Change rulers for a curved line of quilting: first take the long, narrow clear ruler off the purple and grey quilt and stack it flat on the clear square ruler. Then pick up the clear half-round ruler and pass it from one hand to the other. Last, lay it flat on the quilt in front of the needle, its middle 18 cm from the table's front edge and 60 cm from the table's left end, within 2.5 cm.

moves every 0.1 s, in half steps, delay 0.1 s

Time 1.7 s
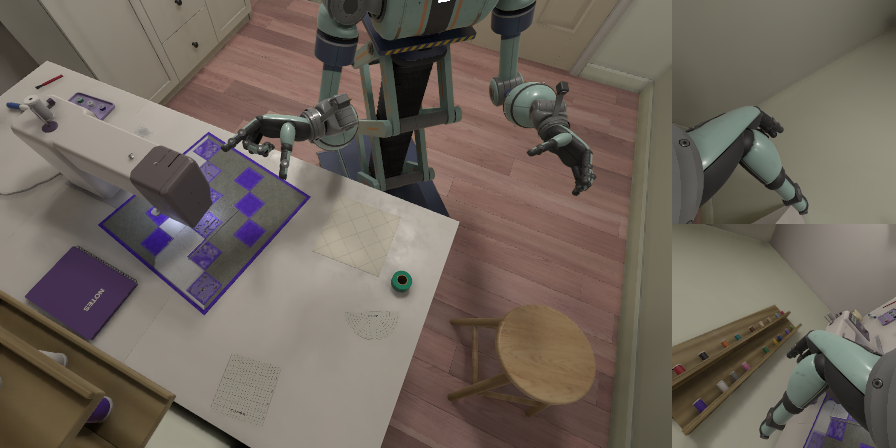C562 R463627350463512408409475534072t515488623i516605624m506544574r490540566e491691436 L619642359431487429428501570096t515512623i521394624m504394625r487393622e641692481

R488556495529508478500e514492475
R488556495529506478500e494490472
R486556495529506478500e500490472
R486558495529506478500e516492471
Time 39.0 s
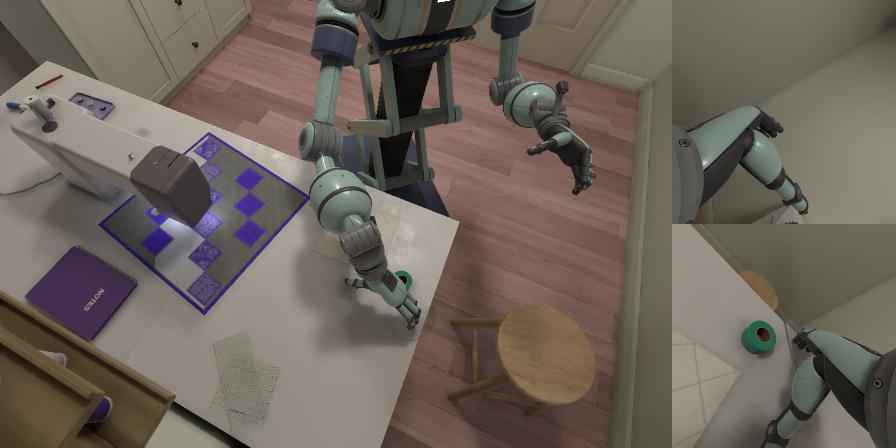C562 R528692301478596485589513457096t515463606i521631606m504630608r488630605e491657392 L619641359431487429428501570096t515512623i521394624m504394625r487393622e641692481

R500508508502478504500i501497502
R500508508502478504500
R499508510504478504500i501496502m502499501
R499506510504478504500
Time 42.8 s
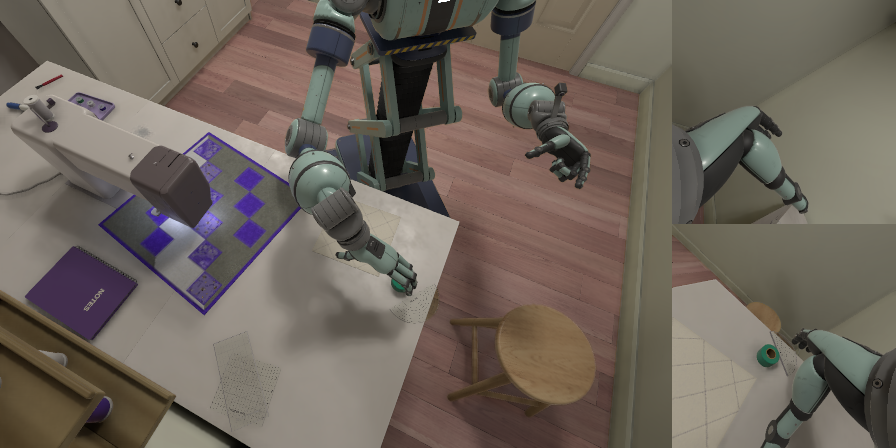C562 R524677315494599491592502461096t515463606i521629607m504630608r488630605e481660397 L618643357430490429428501570065t515510624i515402625m506456574r490460566e640692479

R469490544509534485500 L445532453517504481500t500489500i500504500e498484438
R471490546509534485500 L443534450517504479500t500498500i500505500e508478434
R471488546509534485500 L443534450517502481500t500484501i501521499m500500498r500500498e512474431
R471488546509534485500 L441534452517502481500t500500499i500501500m500500501r500500499e510470429
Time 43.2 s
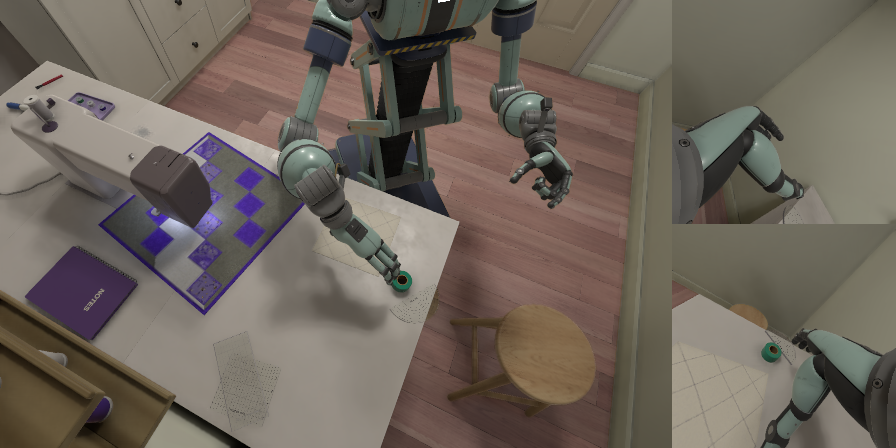C562 R518675324504600497579495439096t515463606i521629607m504630608r488630605e475667406 L607651347428508431431502572049t515497625i515410626m506456574r490460566e639690469

R469490546509534485500 L441534450517504479500t500499499m500500501e509466426
R469490548509534485500 L441534450517504479500t500502499i500492500r500500501e511458423
R471490548509534485500 L441536450519504481500t500501500i500497500e513450421
R473488546509534485500 L443536452519502481500i500499500e497452422
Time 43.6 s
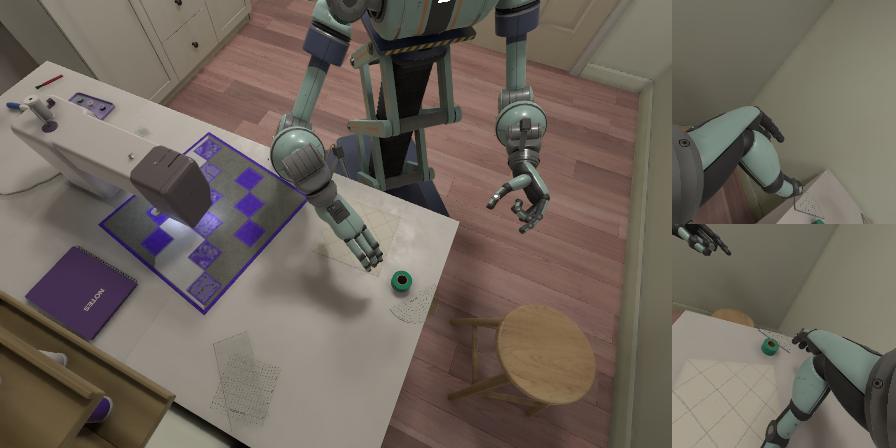C562 R512672334516599501560491421096t515463606i521629607m504630608r488630605e471674415 L595659336429526434432503574045t515494624i515413626m506456574r490460565e640684456

R471490546509534485500 L443534450517502479500t500501500
R471490546509534485500 L441534450517504479500
R469490546509534485500 L439534450519504481500
R471490548509534485500 L441534452519504481500
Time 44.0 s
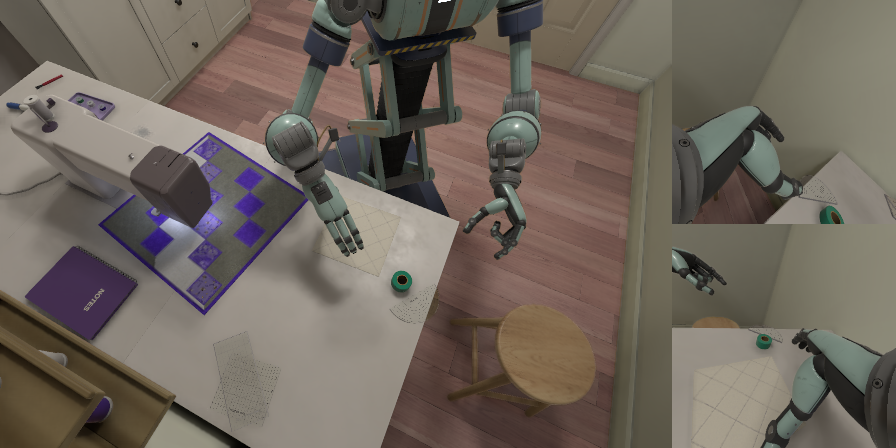C562 R506670343527596502537491408096t515463606i521629607m504630608r488630605e470679424 L583668326433544440434503575045t515495625i515412626m506456575r490460566e636676442

R471490548509534485500 L441536452517504479500e446446433
R471490548509534485500 L439536452517504479500e448432429
R471490546509534485500e488508531 L439536452517502481500e448416425
R471490544509532485500e470500534 L441534452517502481500e442406428
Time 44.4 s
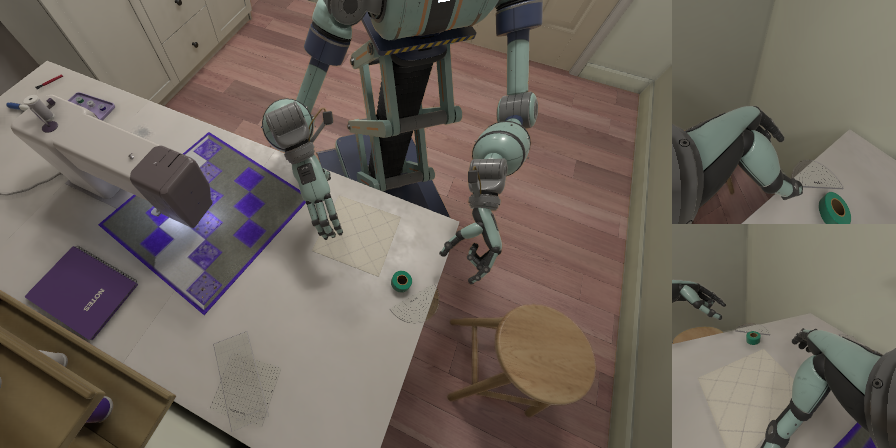C562 R500668353538592499511494401096t515463606i521629607m504630608r488630605e471684433 L571677315439561449437502577045t515495624i515412626m506456575r490460566e626666429

R476492537507526488500e468496530 L450528461515502483500e436410440
R482494529505518490500e479496519 L462520474513502487500e437424456
R491496519502512494500e488496507 L479512485508502493500e450446473
L492504496e467470486
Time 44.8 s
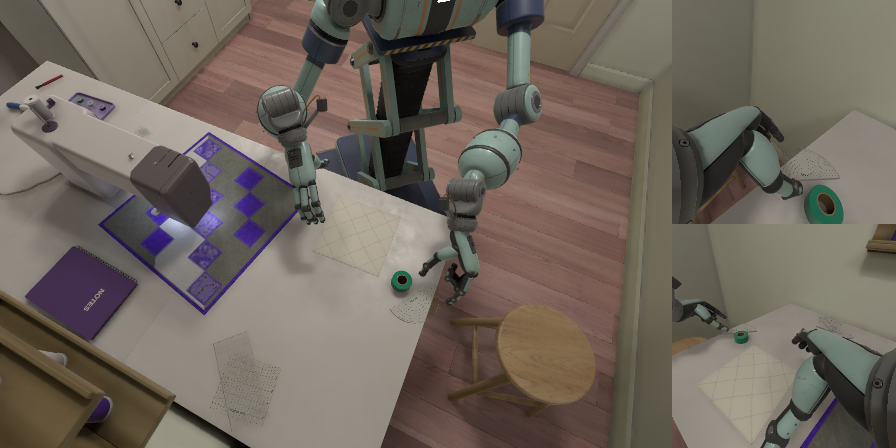C562 R496666360546589495491499400096t515463606i521629607m504630608r488630605e466684441 L561684306447573457438501578045t515495624i515412626m506456575r490460566e615650418

L500498504500500498500
hold
R498498502
hold
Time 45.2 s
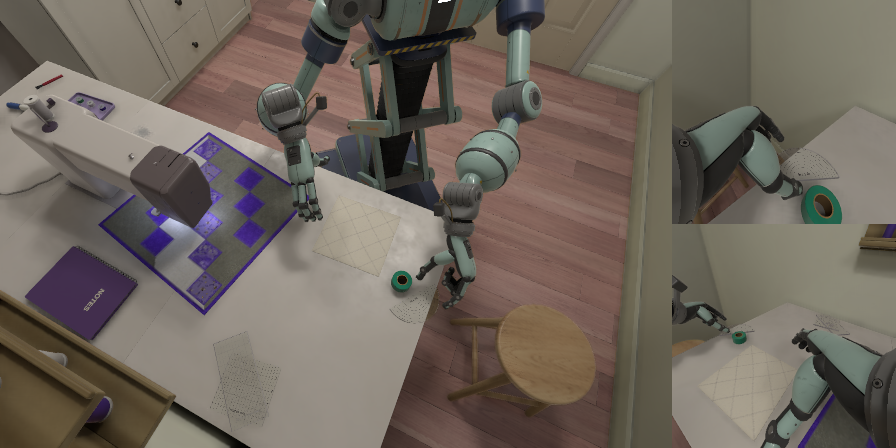C562 R495666361547588494489500401096t515463606i521629607m504630608r488630605e465684443 L560684305448575458438501578045t515495624i515412626m506456575r490460566e613648416

hold
R498498502 L500496508
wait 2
R498498504
hold
L500498504
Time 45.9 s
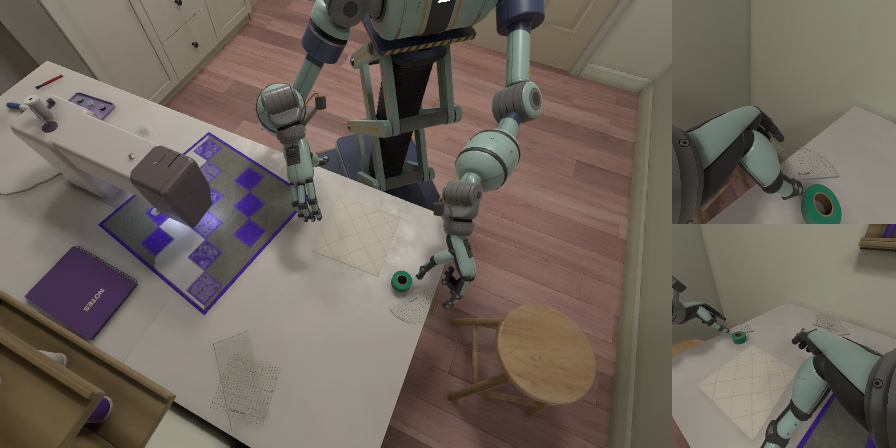C562 R495666361547588494489500401096t515463606i521629607m504630608r488630605e465684442 L560684305448575458438501578045t515495624i515412626m506456575r490460566e614648417

L500506500500496500500e472480492
L500514492500490500500e461468490
L503520490500490500500e453470489
L504522494500492500500e452478495
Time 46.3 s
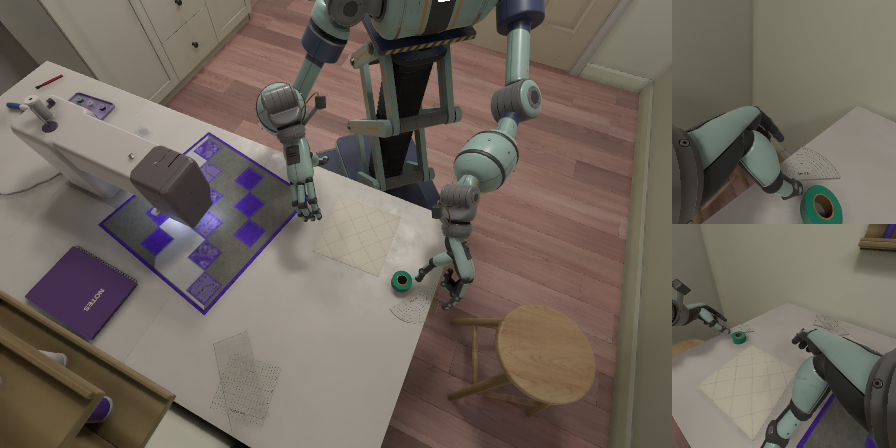C562 R495666361547588494489499401096t515463606i521629607m504630608r488630605e465684443 L560686303449574456436501576045t515495624i515412626m506456575r490460566e611646416

L504520502e458484497
L504516506500498500500e466486498
L501514510e470488498
L501512510e470490498
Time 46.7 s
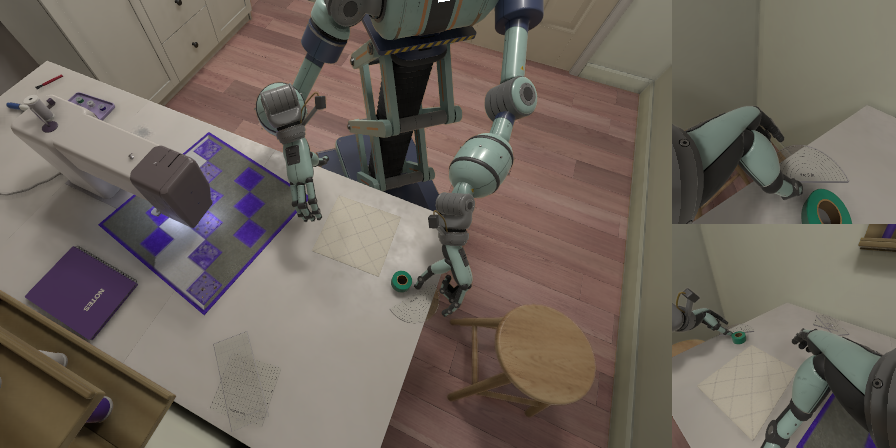C562 R495666361547588494489500401096t515463606i521629607m504630608r488630605e465684443 L560691301451574455433501574045t515495624i515412626m506456575r490460566e607644415

L501508510
Lt497500500
Lt496500500
Lt495500500
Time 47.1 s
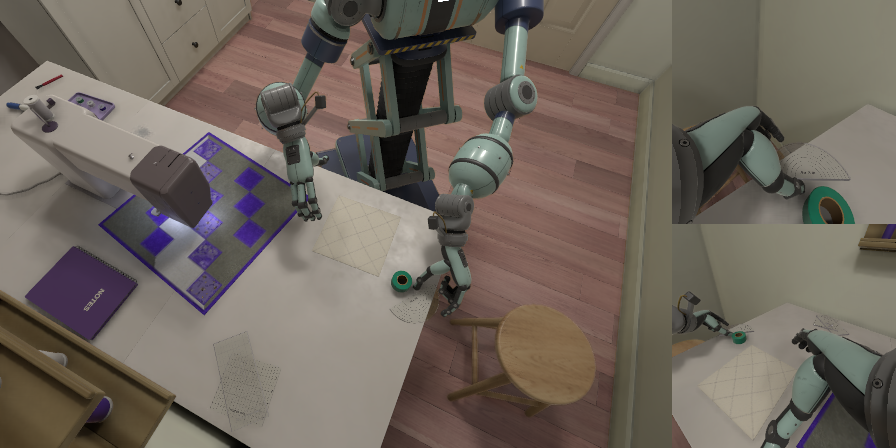C562 R495666361547588494489499401096t515463606i521629607m504630608r488630605e465684443 L560692302450574455433500574046t518495624i515412626m506456575r490460566e607643415

Lt494500500
L502504508502500500500t493500500
L502502508502502500500
L501502510502502500500t493499500
L501500510502504500500t493499499e480486495
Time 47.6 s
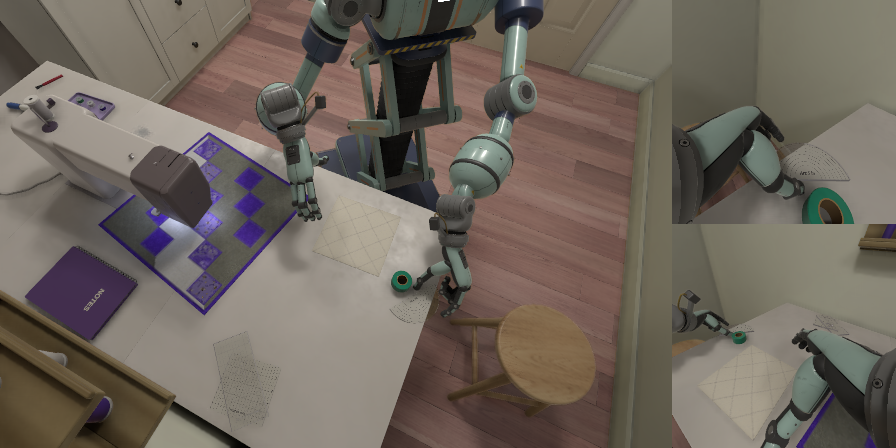C562 R495666361547588494489500401096t515463606i521629607m504630608r488630605e465684443 L560692301449574456433499574046t517495625i515412626m506456575r490460566e607643415

L501498510502504500500e480482493
L504498508502502500500t492500499e478484497
Lt493500499e476490499
hold
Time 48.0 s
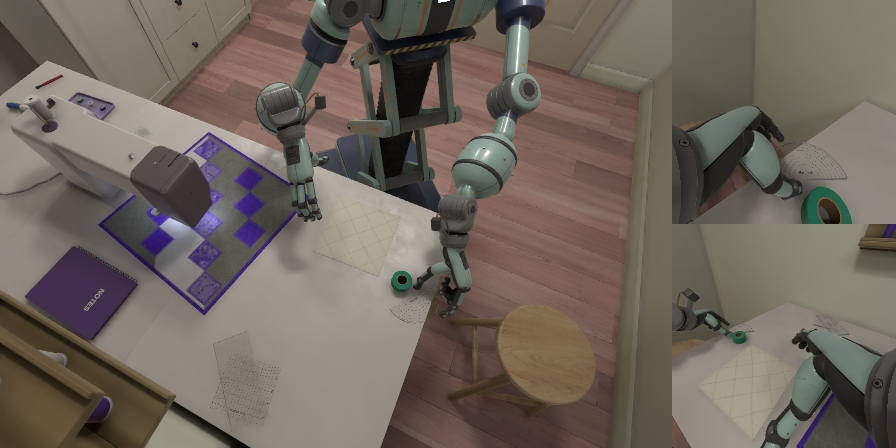C562 R495666361547588494489500401096t515463606i521629607m504630608r488630605e465684443 L560692301448574458435497576045t515495624i515412626m506456575r490460566e607640414

hold
Lt498497500i499501500
Lt501493501i500504500
hold
Li500504500
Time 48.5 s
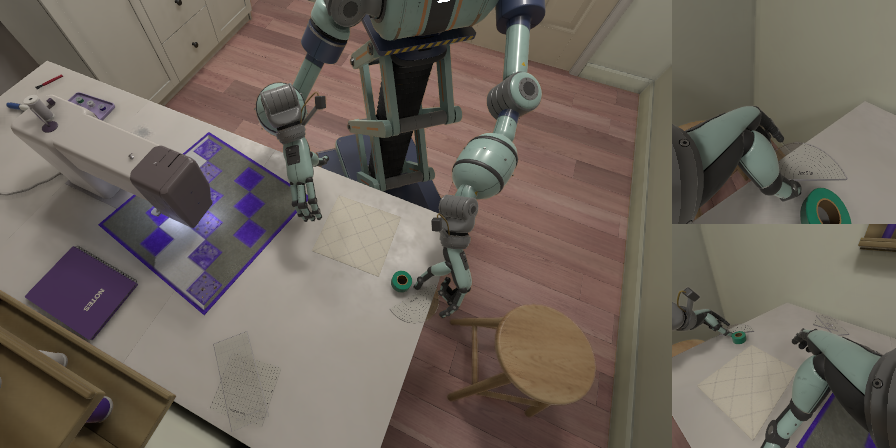C562 R495666361547588494489500401096t515463606i521629607m504630608r488630605e465684442 L560692301447574458435496576044t514494624i515413626m506456575r490460566e607640414

Lt500496500i500504500
Li500504500
Lt499497500i500504500
Lt499497500i500505500
